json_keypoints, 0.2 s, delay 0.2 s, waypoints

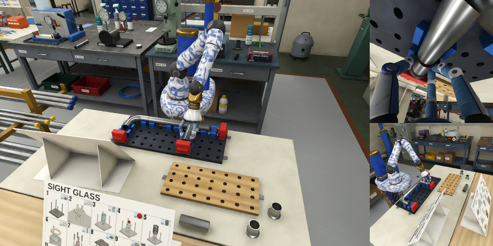R 443 168 64, 43 -1 -90, 1 100 -1, 24, tips 0 -42 151, 5 5 146, -8 5 148. Base. Camera 1297 375 818, -77 -21 -60, -26 97 -1
{"arm": {"points": [391.0, 169.7, 172.1, 443.0, 146.4, 64.2, 443.5, 190.2, 63.8], "thumb": [0.0, -42.5, 151.1], "index": [5.4, 5.1, 146.4], "middle": [-8.3, 5.2, 147.7]}, "base": [0.0, 0.0, 0.000]}

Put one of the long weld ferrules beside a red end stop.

{"arm": {"points": [390.4, 168.4, 170.9, 442.2, 140.5, 62.6, 442.8, 196.2, 62.9], "thumb": [0.0, -67.6, 148.0], "index": [9.4, 7.1, 146.5], "middle": [-7.3, 2.4, 143.7]}, "base": [0.0, 0.2, 0.000]}
